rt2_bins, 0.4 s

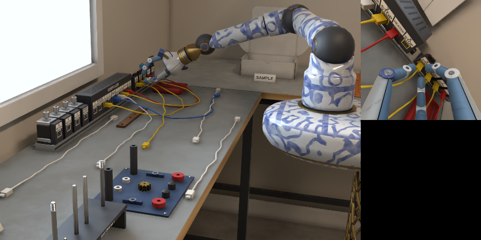R 702 -314 78, 85 4 -53, 25 -92 32, 25, tips 0 -21 147, 17 9 146, -18 11 146. Base. Camera 70 1492 527, 26 -92 -31, -96 -27 2

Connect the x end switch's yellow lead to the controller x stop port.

0 94 138 169 110 128 130 209 128 128 128 128 128 128 128 128 128 128 128 128
